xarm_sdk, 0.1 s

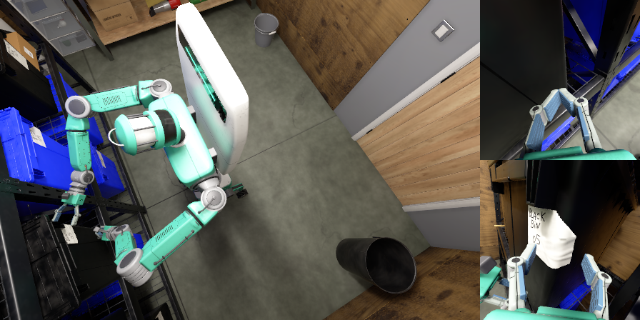R 690 40 1057, 63 78 -4, 78 -63 0, 76. L 659 113 880, 75 -44 -50, -50 -87 0, 0. Base. Camera 2 416 2130, -16 -25 -96, -89 46 4
right.set_servo_cartesian([690.0, 39.7, 1057.4, -179.5, -87.9, 50.8])
right.set_gripper_position(555)
left.set_servo_cartesian([659.3, 113.0, 879.5, -180.0, -60.3, -30.1])
left.set_gripper_position(0)
base.move(0.0, 0.0, 0.0)

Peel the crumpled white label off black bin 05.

right.set_servo_cartesian([697.9, 49.0, 1057.4, -179.7, -87.8, 50.7])
right.set_gripper_position(554)
left.set_servo_cartesian([665.5, 108.4, 879.6, -179.8, -60.2, -30.2])
base.move(0.0, -0.1, 0.0)
